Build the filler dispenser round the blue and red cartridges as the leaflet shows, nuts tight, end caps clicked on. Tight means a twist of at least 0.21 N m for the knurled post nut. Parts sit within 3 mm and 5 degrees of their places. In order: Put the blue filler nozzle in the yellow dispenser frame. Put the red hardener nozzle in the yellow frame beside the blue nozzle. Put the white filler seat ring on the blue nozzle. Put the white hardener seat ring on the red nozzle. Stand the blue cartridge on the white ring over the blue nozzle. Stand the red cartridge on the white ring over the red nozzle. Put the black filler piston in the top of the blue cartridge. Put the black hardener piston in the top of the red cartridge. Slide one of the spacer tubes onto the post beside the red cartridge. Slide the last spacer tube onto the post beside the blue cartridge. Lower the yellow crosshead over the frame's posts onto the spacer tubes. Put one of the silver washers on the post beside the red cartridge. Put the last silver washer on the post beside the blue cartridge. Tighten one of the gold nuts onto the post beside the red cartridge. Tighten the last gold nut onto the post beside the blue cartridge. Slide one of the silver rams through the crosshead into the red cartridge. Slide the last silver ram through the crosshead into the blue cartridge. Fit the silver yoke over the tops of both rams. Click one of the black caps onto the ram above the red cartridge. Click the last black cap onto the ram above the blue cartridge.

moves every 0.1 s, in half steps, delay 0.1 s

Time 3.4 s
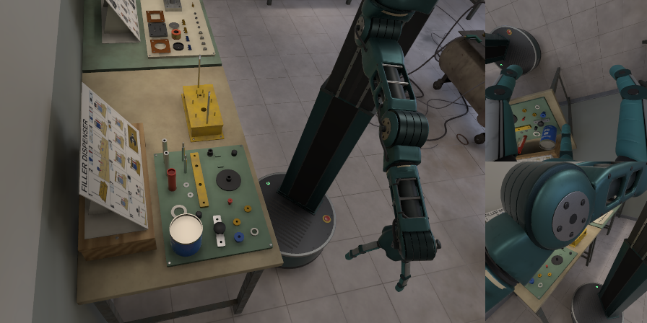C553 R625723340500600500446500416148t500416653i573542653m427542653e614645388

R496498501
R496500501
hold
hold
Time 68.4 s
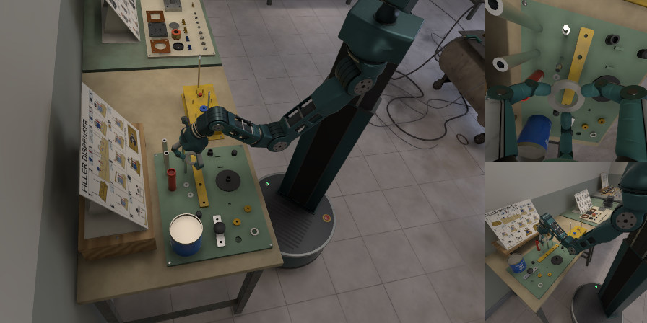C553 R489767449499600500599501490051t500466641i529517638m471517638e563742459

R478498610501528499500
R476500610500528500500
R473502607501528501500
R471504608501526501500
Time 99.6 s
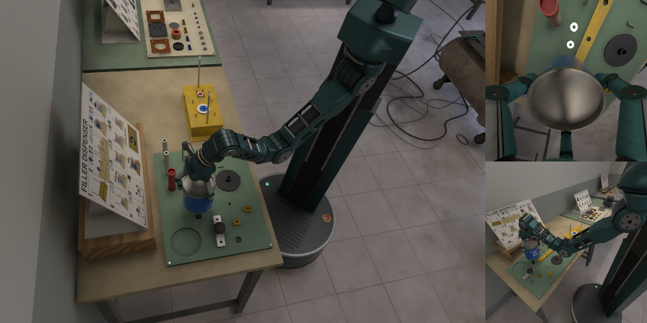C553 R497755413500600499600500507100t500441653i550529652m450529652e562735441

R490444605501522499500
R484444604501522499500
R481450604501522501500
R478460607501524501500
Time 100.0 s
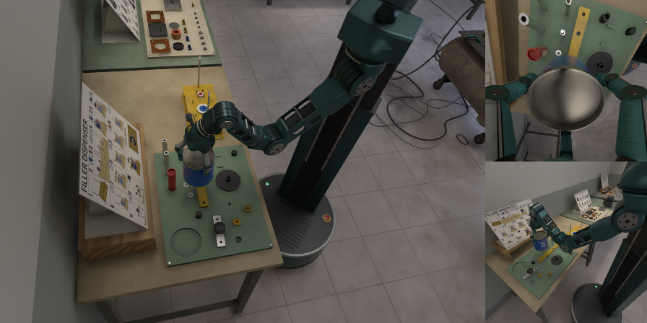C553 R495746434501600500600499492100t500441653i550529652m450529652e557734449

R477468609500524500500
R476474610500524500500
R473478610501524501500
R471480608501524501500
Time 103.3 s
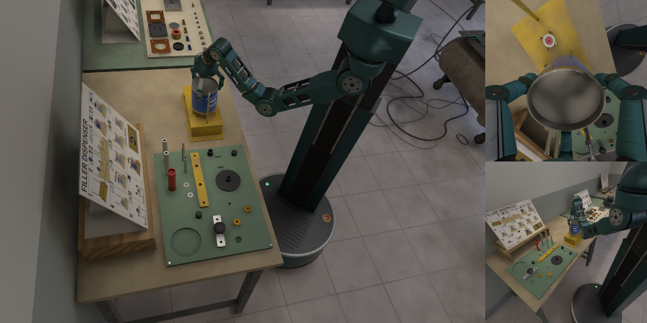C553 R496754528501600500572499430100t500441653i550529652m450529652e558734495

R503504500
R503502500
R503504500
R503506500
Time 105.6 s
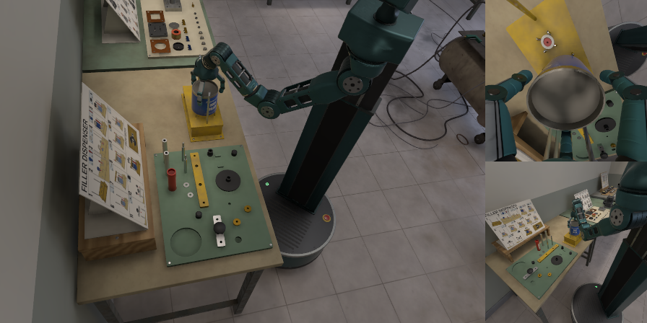C553 R496759528501600500572499430120t500432653i559534653m441534653e560737495

R500456500
R500460500
R500476500
hold
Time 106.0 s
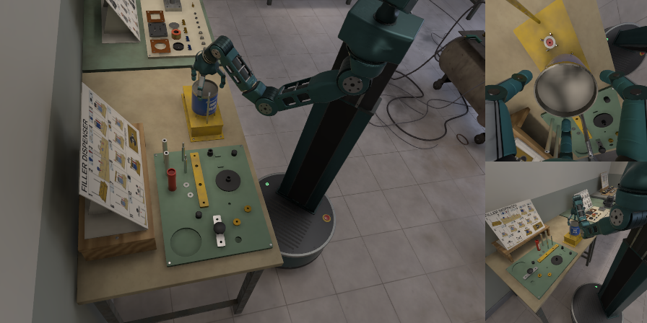C553 R496751528501600500572499430120t500432653i559534653m441534653e557734496

R501498499
hold
R500498497t500505500i498499500m502499500
R496490482t500511500i493496500m507496500
R494480462500498500500t500513500i490494500m510494500
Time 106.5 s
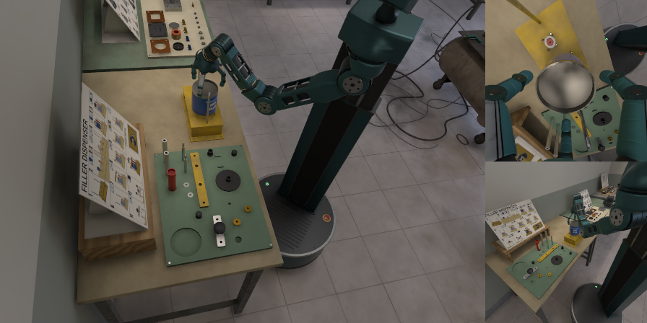C553 R496750528501600500572499430117t500434653i558534653m442534652e556733496

R491478433t500508500i490494500m510494500
R490482409t500504500i490494500m510494500
R495494394t500502500i490494500m510494500
R499506390t500504500i490494500m510494500
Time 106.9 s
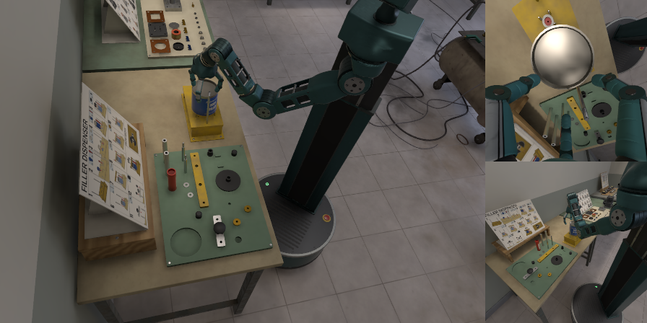C553 R494746513500600500572500431091t500445653i546526653m454526652e554733490

R503514388t500507500i490494500m510494500
R505516390t500509500i490494500m510494500
R503518391500502500500t500512500i489494500m510494500
R500518391t500512500i490494500m510494500
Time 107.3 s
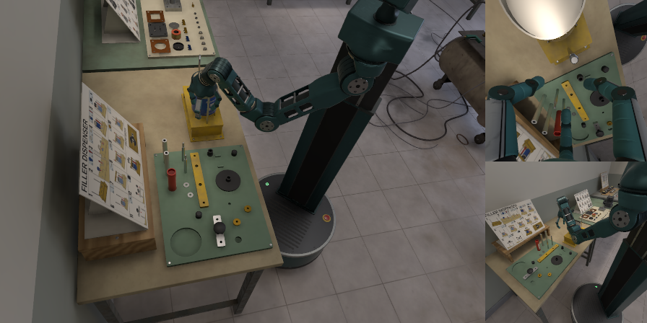C553 R495749491500600500572500431066t500453653i534520653m466519653e555736477

R499518390t500512500i495497500m505497500
R493518390499502499500t500508500i499499500m501499500
R483518391t500504499i494496498m506497498
R475516394499502501500t500502500i498499500m502499500
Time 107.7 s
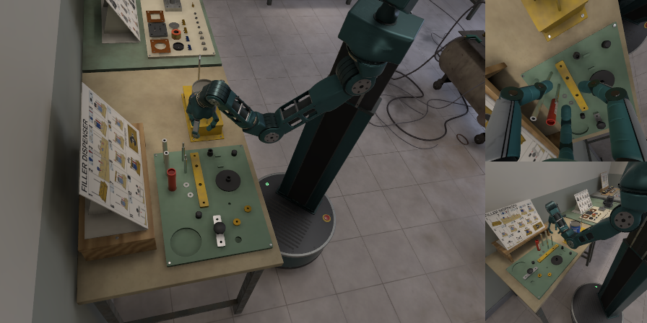C553 R494752468501600500571500430047t500467653i527516653m473516653e556737465

R462518398499504501500t500503499i497498499m503498499
R452518402499506501500t500508498i493496497m507496497
R439518411500508500500t500501500i499500500m501500500
R432516418500508500500t500503499i496498499m504497499
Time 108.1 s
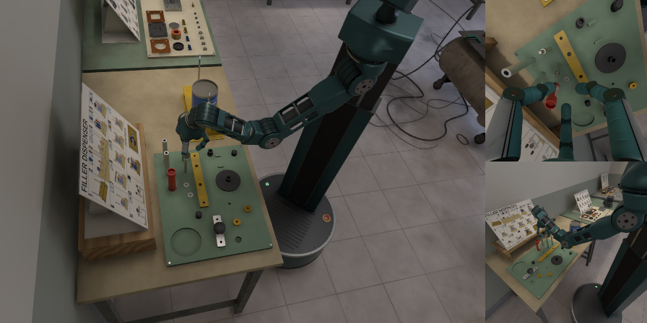C553 R486756447500600500569500427034t500472651i521512650m479512650e553732454

R433516437499508501500t500498501i505503502m495503502
R444520454500508503500t500499501
R464528474
R483532488
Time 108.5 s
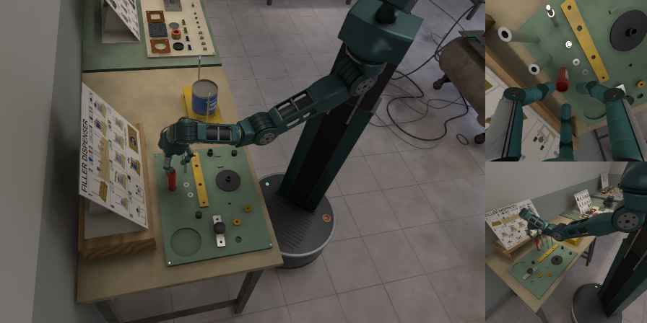C553 R473760435501600501564500424040t500471652i524514652m476514652e545717445

R496524499
R499508501499500501500
R499500501
hold
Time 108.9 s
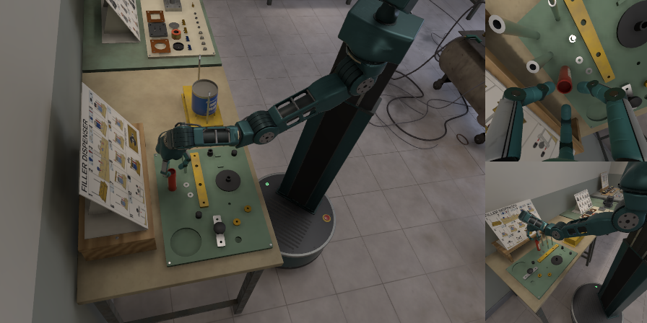C553 R472764434500600500564500423042t500471652i525515652m475515652e544715445

hold
hold
R499500501
R499502501
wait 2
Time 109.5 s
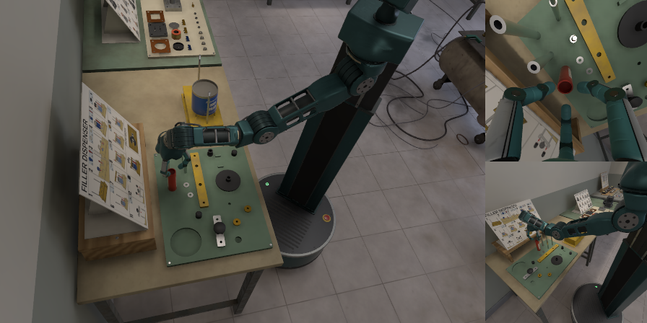C553 R472764434500600500564500423042t500471652i525515652m475515652e544715445

hold
R497514500
R497528500
R499534501
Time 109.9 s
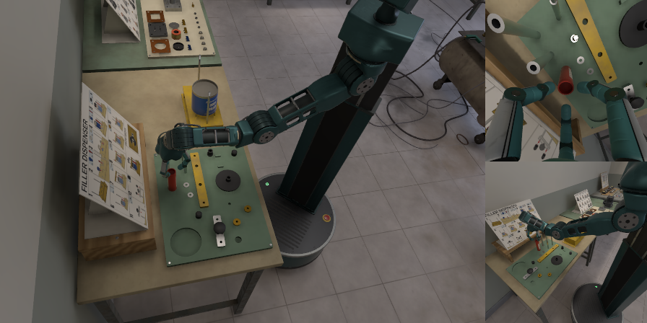C553 R472766434500600500564500423042t500471652i525515652m475515652e544715445

R499532501
R500526500
R500518500
hold
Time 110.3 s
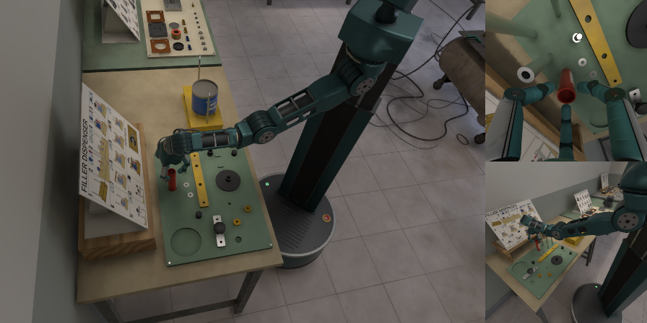C553 R471772435500600500564500423042t500471652i525515652m475515652e544715445

R500502500
hold
hold
Rt500505500i496498500m504498500
hold
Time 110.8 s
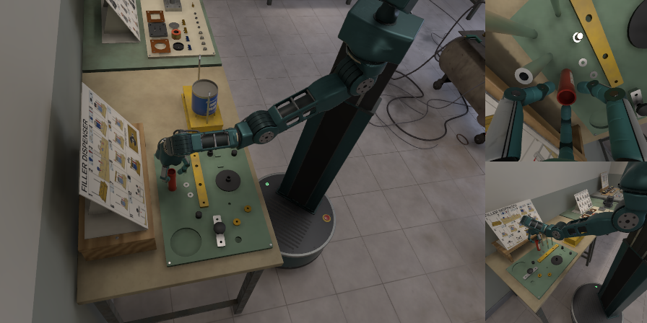C553 R471773435500600500564500423042t500471652i525515652m475515652e544715445

Rt500505500i496498500m504498500
Rt500505500i496498500m504498500
Rt500505500i496498500m504498500
Rt500505500i496498500m504498500
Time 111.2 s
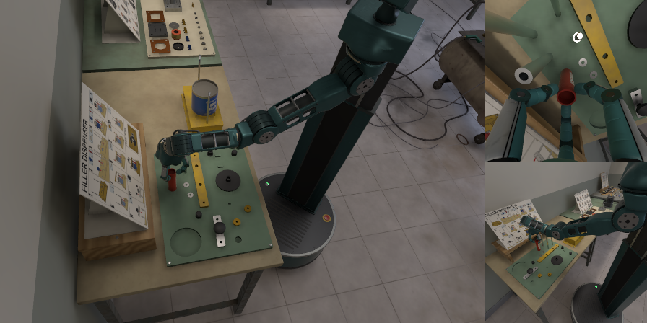C553 R471773435500600500564500423030t500478653i521512652m479512652e544715445

Rt500502499i497498499m502499499
Rt500507497i491495496m509495496
Rt500512494i485491492m515492492
Rt500513494i483490491m516491492
R500490500
R500472500
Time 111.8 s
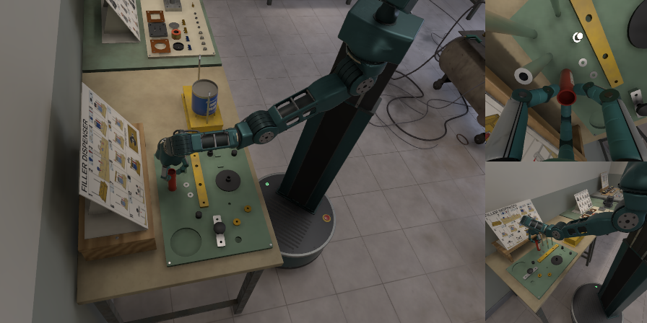C553 R471773435500600500564500423026t500480652i519511652m481511652e544715445

R504448504i484491492
R513424513
R521408524500496500500
R529400536500494500500
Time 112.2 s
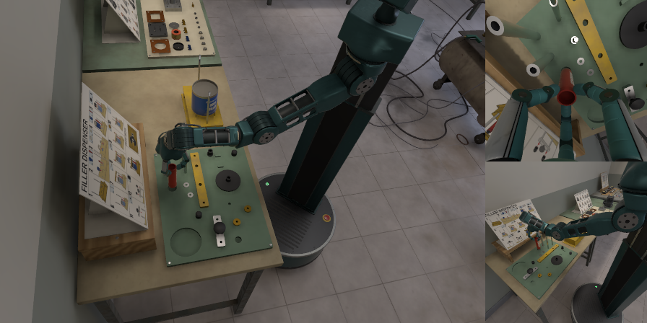C553 R472764436500600500564500423026t500480652i519511652m481511652e545716446

R530400543499492499500
R529406547500492497500
R523424556501492499500
R521452571501490499500
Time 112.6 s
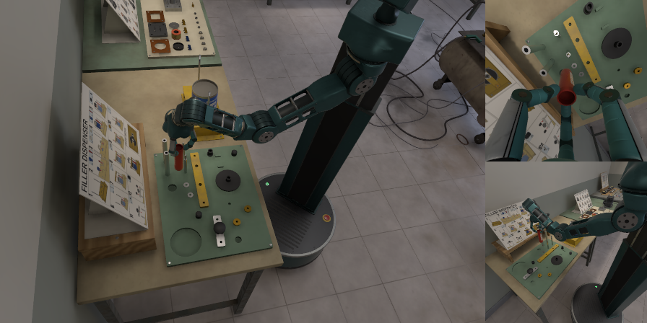C553 R478744444499600499568500427026t500480652i519511652m481511652e545719449

R520478589500488497500
R515494605500488497500
R505500615500490500500
R497502617500494500500
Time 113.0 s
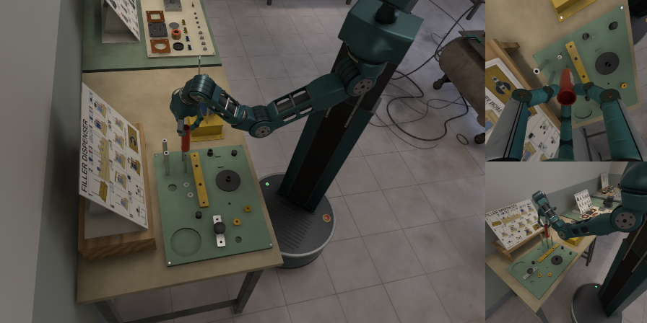C553 R482738461500600500574500432026t500480652i519511652m481511652e545722459

R490504619
R484508616
R480508614500504500500
R477508614501508501500
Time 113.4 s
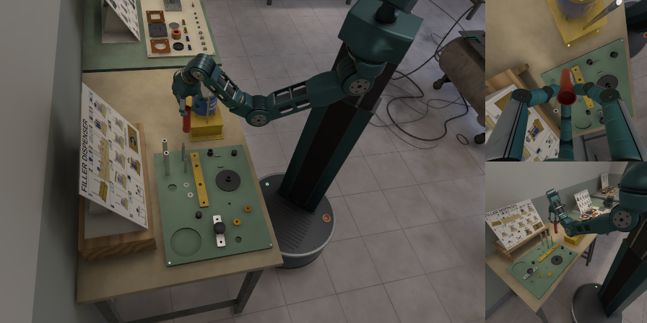C553 R480739485501600499575499434026t500480652i519511652m481511652e544723473

R474508614501512501500
R474510614501514501500
R476508613501516501500
R476508613501516501500
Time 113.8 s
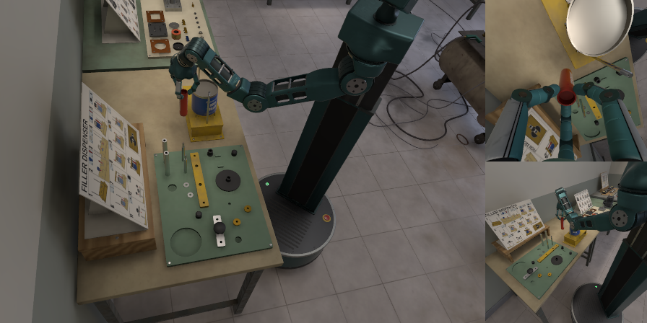C553 R475741508501600500570499429026t500480652i519511652m481511652e542718486

R480508614501516501500
R488508614501516501500
R504508610501516501500
R525508601501514501500
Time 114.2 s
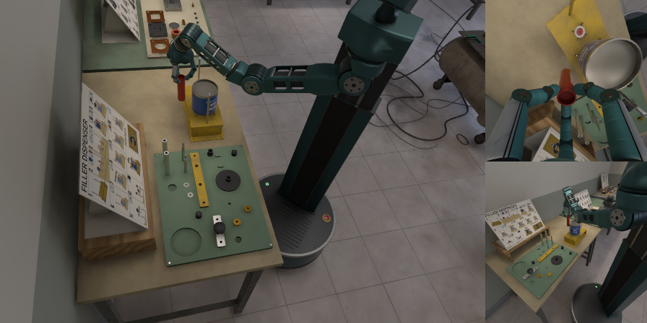C553 R471743532501600500562499422026t500480652i519511652m481511652e540708498

R554508579501510501500
R578508549501506501500
R580512523
R564516505
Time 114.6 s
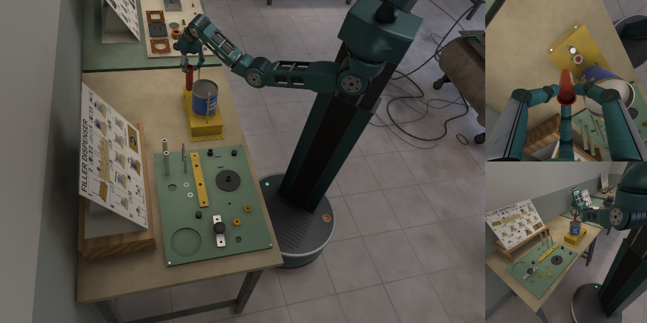C553 R480745548500600500556500417026t500480652i519511652m481511652e545712507

R537516498
R516508496
R503502497499500499500
hold
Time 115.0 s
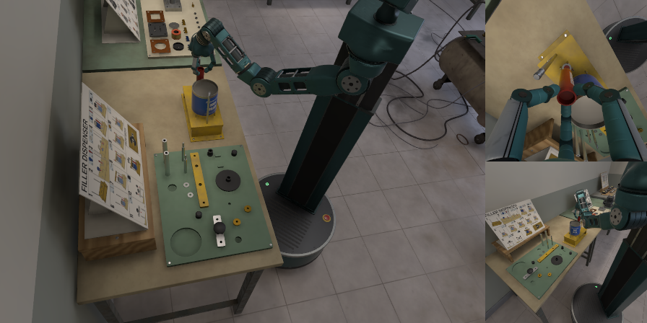C553 R490748549500600500556500417026t500480652i519511652m481511652e551721507

hold
R503504506
R505512511
R505516511
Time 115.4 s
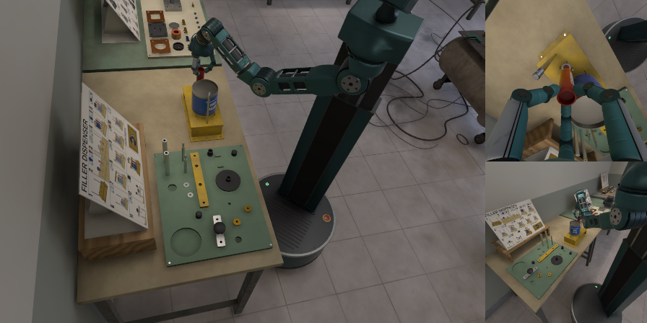C553 R490748549500600500556500417026t500480652i519511652m481511652e551720507

R503512506
R501510501
R503510500
R503514500
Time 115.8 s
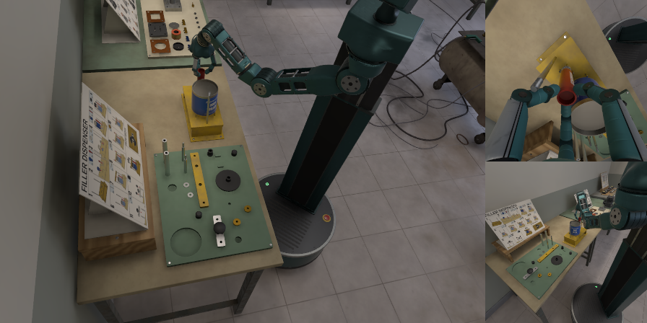C553 R490751551501600500556499417026t500480652i519511652m481511652e552722507

R500514500
R500512500
R500508500
hold
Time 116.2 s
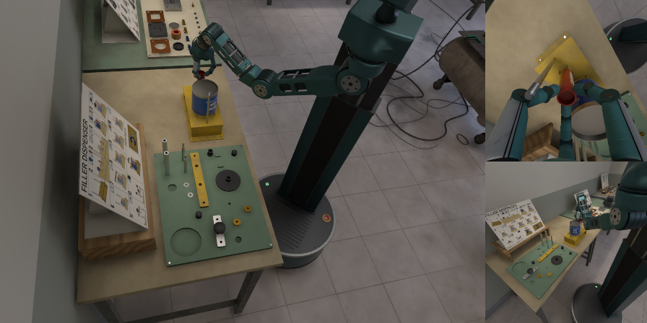C553 R490754551501600500556499417026t500480652i519511652m481511652e553723507

hold
Rt500509496i488493494m512494495
Rt500503499i496498498m504498498
Rt500499500i501500500m499500500
Rt500499500m499501500
Rt500498500i501501500m499501500
Rt500498500i502501500m498501500
Rt500494500i505503500m495503500
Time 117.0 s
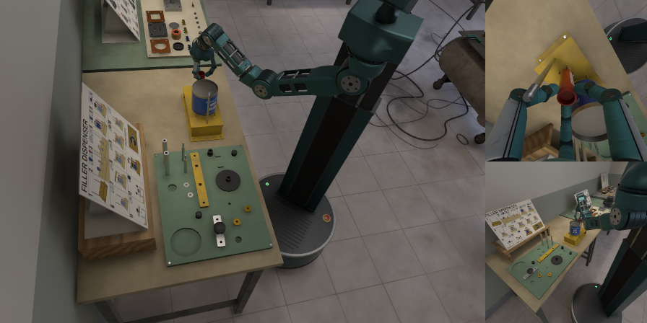C553 R490754551500600500556499417031t500477652i521512652m479512652e553723507

Rt500494500
Ri503502500m497502500
hold
R500496500
R500484500
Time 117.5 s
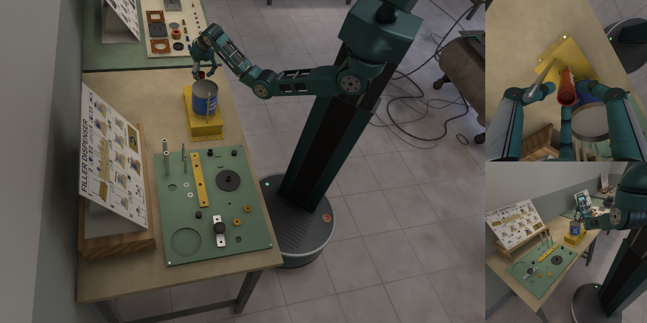C553 R490754551501600500556499417042t500471652i525515652m475515652e553723507

R500470500
R500466500
R501470499
R501482499
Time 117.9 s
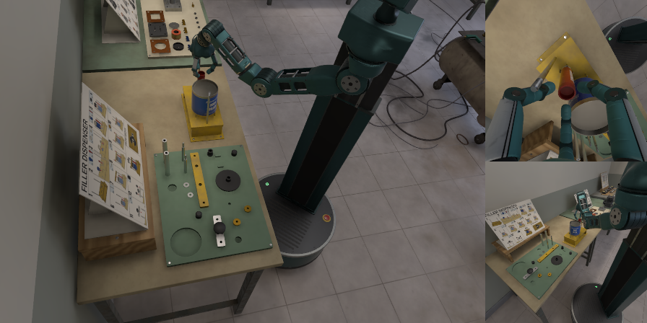C553 R490750551500600500556500417042t500471652i526515652m474515652e552721508

hold
hold
R500500500
R499498496t500503500i498499500m502499500
R493496479500498500500t500505500i496498500m504498500
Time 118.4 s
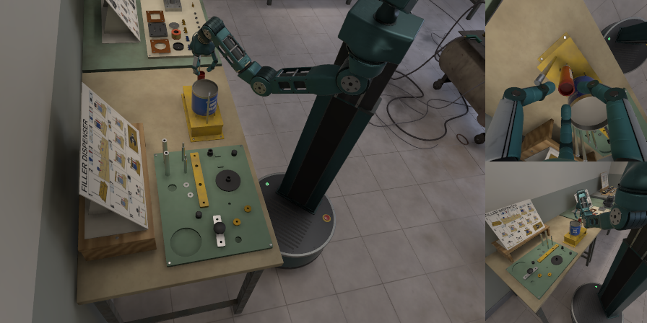C553 R490747551500600500556499417042t500471652i526515652m474515652e551720508

R487494457500494500500t500505500i496498500
R479492429500490500500i496498500m504498500
R473488406500486500500t500503499i496498499m504498499
R473486392500482500500t500501500i498499500m501499500
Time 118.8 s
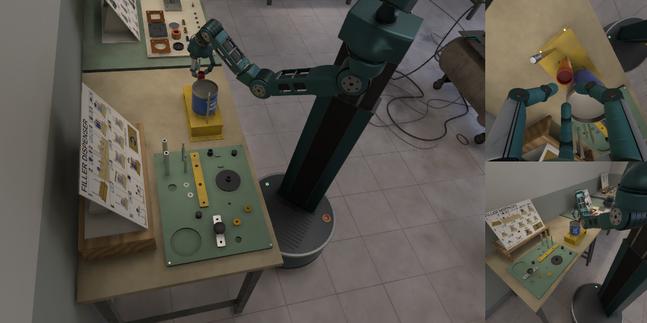C553 R488746543500600500559500419033t500476652i522513652m478513652e550721504

R479486389500476500500t500503499i496498499m503498499
R486488388500472500500t500499501i500500501m500500501
R493488387500468500500
R502490387499466499500
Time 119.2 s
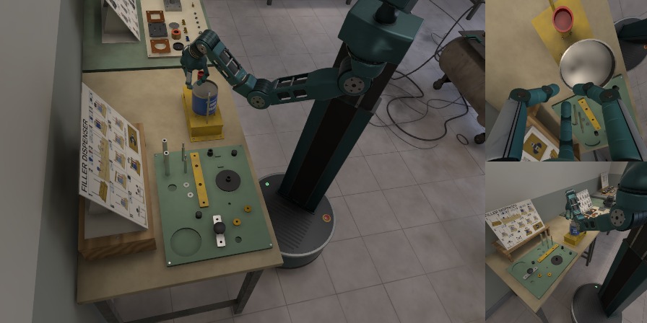C553 R484743521500600500571500429027t500478652i519511652m481511652e547724493

R510496390499466499500
R517514397499470499500
R524536401499476499500
R531550406499482501500
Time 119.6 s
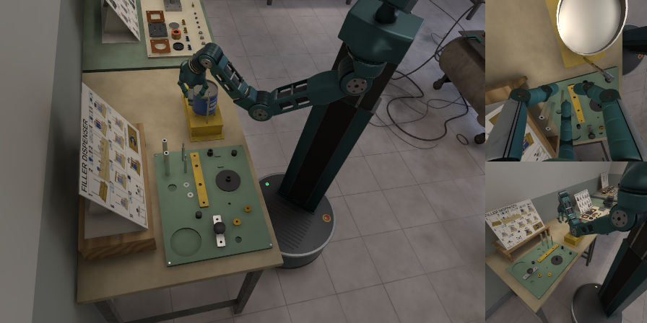C553 R485743498500600501585500448029t500477653i520511653m480512653e549729482

R538554407499488501500
R545556412
R551556415499502499500
R556558420499510499500
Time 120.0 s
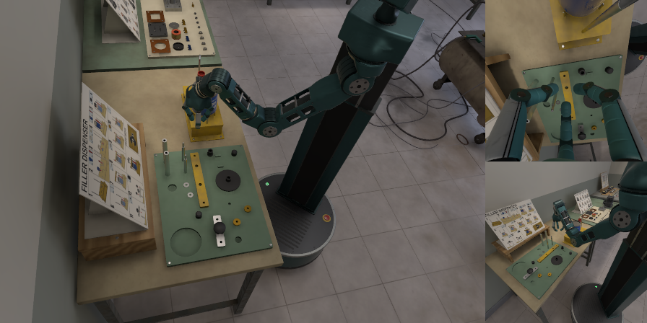C553 R493754479500600500590500456030t500477653i520511653m480512653e559739472

R562556423500518500500
R568556426500526500500
R570556429499530499500
R575556433499532499500
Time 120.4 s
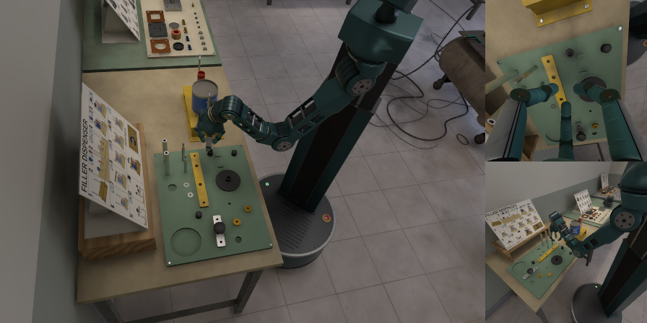C553 R505765463499600500584501446030t500477653i520511653m480512653e572748464

R575556439501532499500
R572554447501524499500
R562552457499516499500
R540548472499508499500
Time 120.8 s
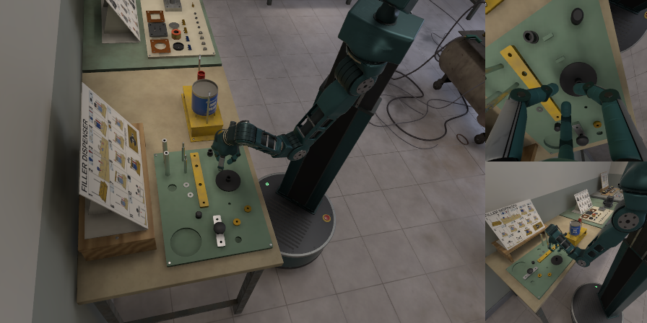C553 R520777450500600501571501429030t500477653i520511653m480512653e585754460

R519542488
R506526497
R500510500
hold
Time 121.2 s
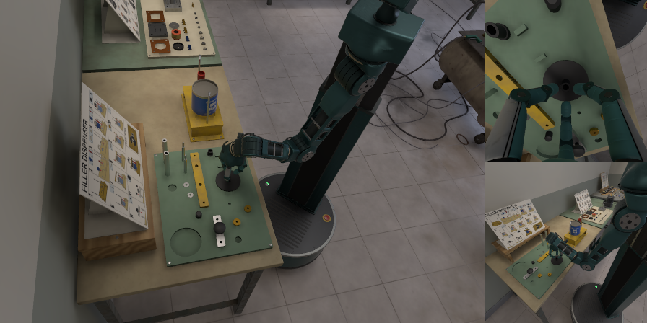C553 R526785447500600500568500427030t500477653i520511653m480512653e591756461

hold
R499514499
R497528497
R499536499
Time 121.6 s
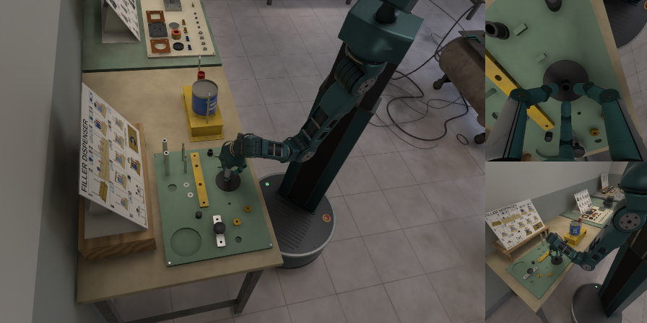C553 R525786447500600500568500427030t500477653i520511653m480512653e591756461

R499534499
R499526499
R500518500
R500510500
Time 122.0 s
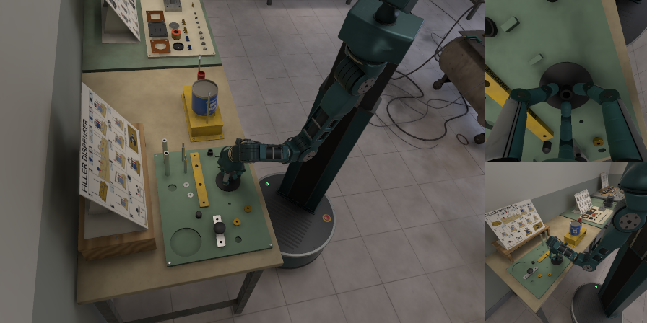C553 R525793446500600500568500427030t500477653i520511653m480512653e593757461

hold
hold
hold
Rt500506500i495497500m505497500
hold
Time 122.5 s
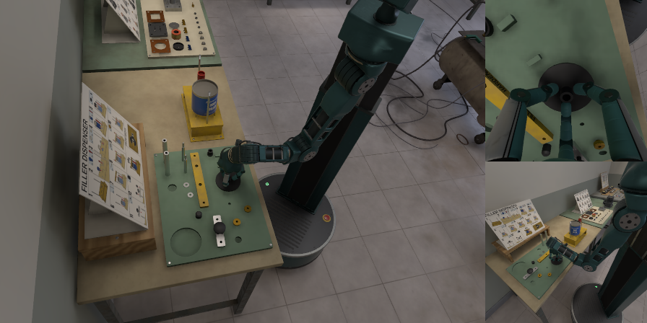C553 R525794446500600500568500427029t500477653i520511653m480512653e593757462

Rt500506500i494497500m505497500
Rt500506499i494497499m505497499
Rt500501499i499499499m505497499
Rt500502499i498499499m501499499
Rt500507497i491495495m507496496
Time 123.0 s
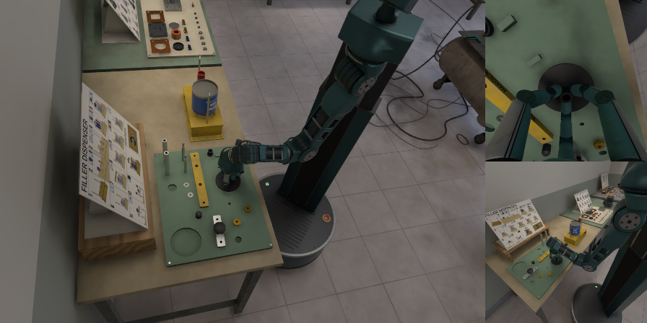C553 R525794446500600500568500427017t500483653i515509653m486508653e593757462

Rt500512495i485491492m512493493
Ri486492493
Rt500510496
R499490504500502500500
